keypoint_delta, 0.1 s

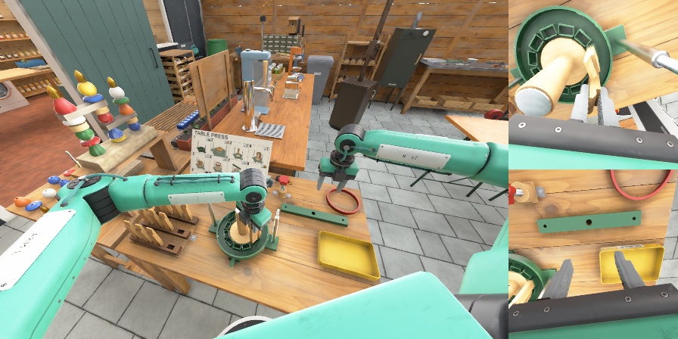R 277 473 422, 0 100 0, 98 0 -18, 60. L -4 533 299, 0 100 0, 68 0 -73, 13. Base. Camera 695, 0 67 74, 100 0 0

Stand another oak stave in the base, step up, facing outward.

R500500500 L502506500495501505504501495 B500500500
